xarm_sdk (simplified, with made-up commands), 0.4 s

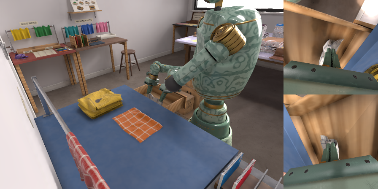R 456 -134 723, 26 21 -94, -64 -69 -33, 2. L 353 -36 722, 39 18 -90, 58 71 40, 2. Base. Camera 325 1016 1376, 14 -86 -50, -99 -14 -4
right.set_servo_cartesian([456.0, -133.7, 723.1, -160.5, -2.8, -43.8])
right.set_gripper_position(17)
left.set_servo_cartesian([353.4, -36.2, 722.2, 156.1, 10.0, 136.1])
left.set_gripper_position(16)
base.move(0.0, 0.0, 0.0)

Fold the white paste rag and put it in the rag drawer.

right.set_servo_cartesian([452.6, -136.9, 720.1, -161.3, -2.9, -43.7])
right.set_gripper_position(0)
left.set_servo_cartesian([350.1, -39.9, 720.0, 157.6, 9.8, 136.3])
left.set_gripper_position(0)
base.move(0.0, -0.1, 0.0)
